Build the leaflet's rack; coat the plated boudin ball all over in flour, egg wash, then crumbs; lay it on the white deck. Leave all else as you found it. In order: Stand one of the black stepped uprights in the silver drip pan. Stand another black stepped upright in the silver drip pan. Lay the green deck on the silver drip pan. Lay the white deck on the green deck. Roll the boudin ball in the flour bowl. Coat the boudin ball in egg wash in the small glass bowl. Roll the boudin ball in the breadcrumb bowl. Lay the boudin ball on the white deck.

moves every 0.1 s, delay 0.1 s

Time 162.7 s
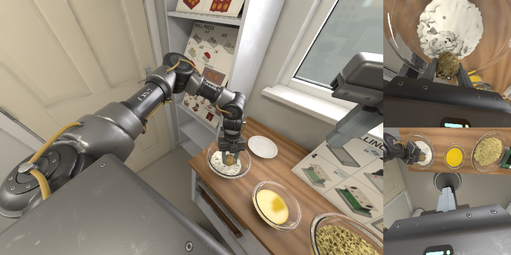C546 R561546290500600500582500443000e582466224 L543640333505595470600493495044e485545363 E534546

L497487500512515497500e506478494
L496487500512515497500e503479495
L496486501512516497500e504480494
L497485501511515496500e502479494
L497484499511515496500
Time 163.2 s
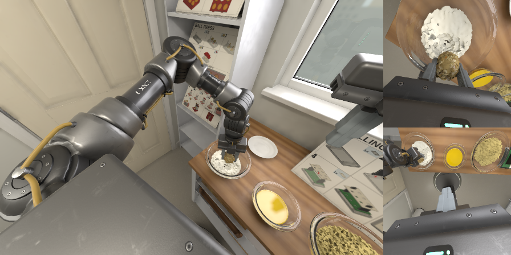C546 R561547290500600500582500443000e582466224 L541633333506599491593491465044e487532359 E534546

L496482498512514496500
L495481497511513496500
L496482496509510497500
L496484496507507498500
L498490497504504499500
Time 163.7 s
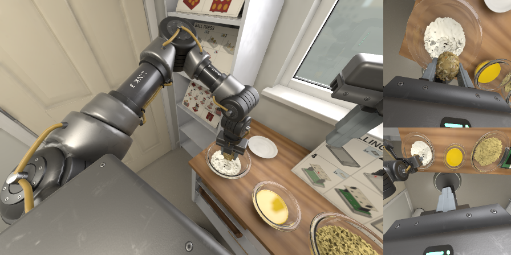C546 R561547290500600500582500443000e582466225 L540625332512599507583494444044e488522356 E534546

hold
hold
hold
hold
hold
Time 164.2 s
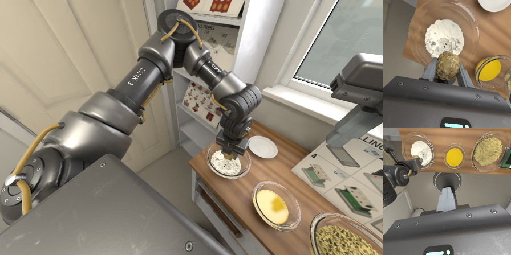C546 R561547290500600500582500443000e582466224 L539623332513599509581494442044e488521355 E534546

hold
B500500498
B500500488
B500500474
L501500499 B500500459
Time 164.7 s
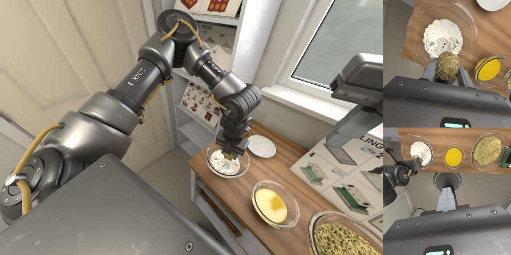C546 R561547290500600500582500443000e582466224 L539623332513599509581494442044e488521355 E534546

R502500498 L502500498 B500500447
B500500438
R501500498 L501499499 B500500432
B500500428
B500500429
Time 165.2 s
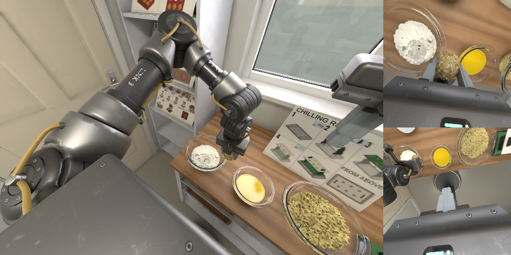C546 R561547290500600500582500443000e582466227 L539623332513599509581494442044e485521355 E534546

B500500430
B500500436
B500500446
B500500458
B500500470
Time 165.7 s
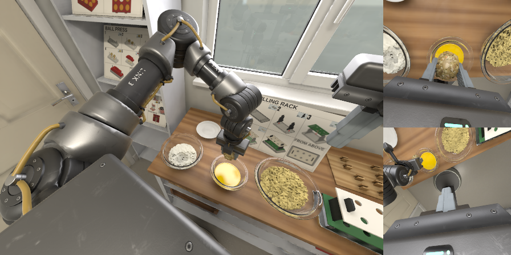C546 R561547290500600500582500443000e582466226 L539623332513599509581495442044e486521355 E534546

B500500485
R498500502 L498500501
hold
R499500501
hold
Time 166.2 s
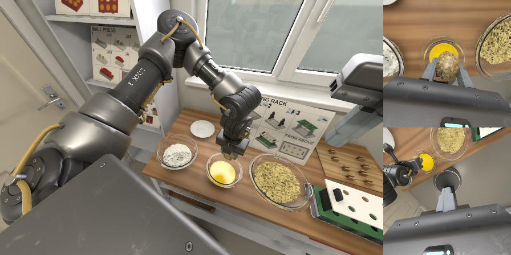C546 R561547290500600500582500443000e582466224 L539623332513599509581494442044e488521355 E534546

hold
hold
hold
hold
L499505499502502499500
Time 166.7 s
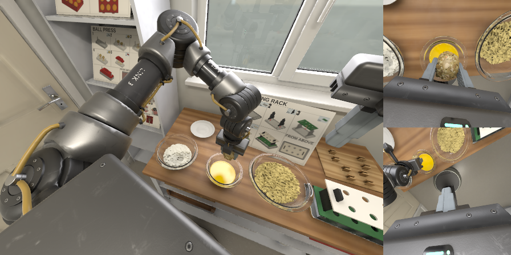C546 R561547290500600500582500443000e582466224 L539623332513599509581494442044e488521355 E534546

L499510497503505498500
L498517494505509498500
L497520493507511497500
L496523493508512497500
L497522493507511497500
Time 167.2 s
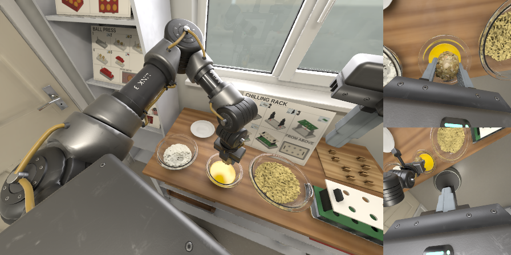C546 R561547290500600500582500443000e582466225 L538631329519597516572497430044e493528355 E534546

L498518494506509497500
L499513496505507498500
L499507497
hold
hold
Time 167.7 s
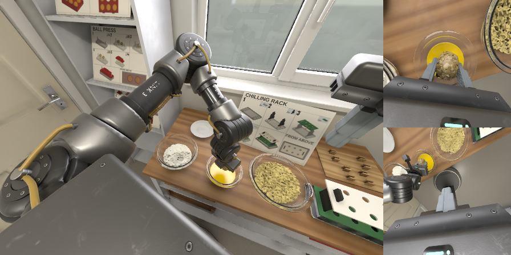C546 R561547290500600500582500443000e582466225 L537637327523595520564500423044e496533354 E534546

hold
L500503501501504497500
L500506500502509495500
L500510500503513493500
L501511499504515491500e484520513
L500512499505517490500e477524516
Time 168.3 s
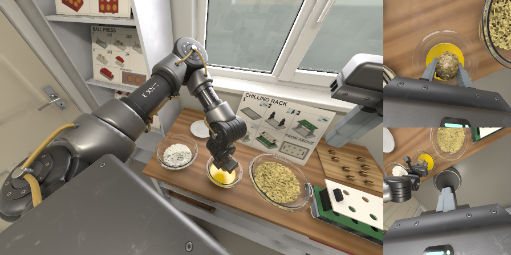C546 R561547290500600500582500443000e582466225 L538640327533593519554498416044e492539359 E534546

L500512499505517490500
L500513498504517490500
L501513498504517490500
L500514499504515491500
L499516499503512493500
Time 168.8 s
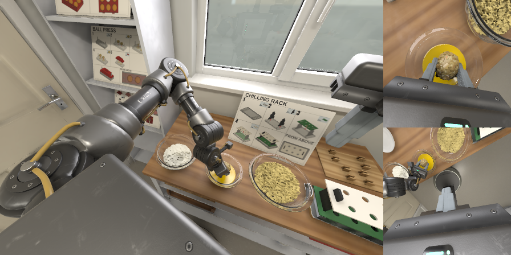C546 R561547290500600500582500443000e582466225 L538646327551585514529498404044e477553366 E534546

L498519499502508495500
L499518499501504499500
L499513499498501507500
L499505498497500514500
L498501499496500519500
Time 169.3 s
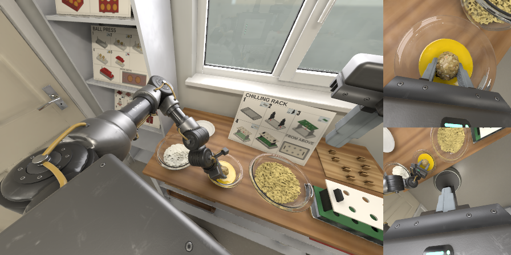C546 R561547290500600500582500443000e582466224 L537655326555583509517500401044e467566368 E534546

L496500499497500521500
L496499500497499521500e544469485
L495499500497499521500
L496499500496499521500
L496499499496500521500
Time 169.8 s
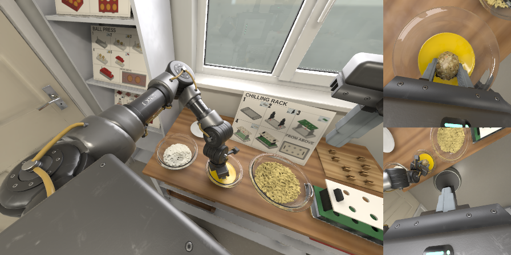C546 R561546290500600500582500443000e582466224 L535655326521598504517500402044e490550361 E534546

L497499499496500521500
L497500499496500521500
L497500499497500520500
L496500500497500520500
L496501500497500520500
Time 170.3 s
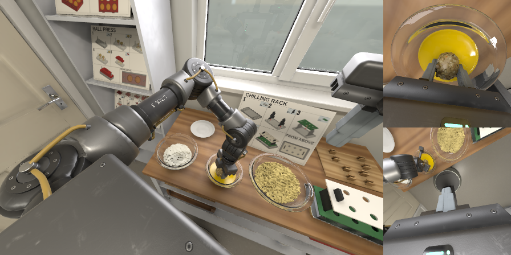C546 R561546290500600500582500443000e582466224 L534655326485599497518500402044e504548352 E534546

L497502499497500519521
L498502499498500512500
hold
L499500500
L499499500
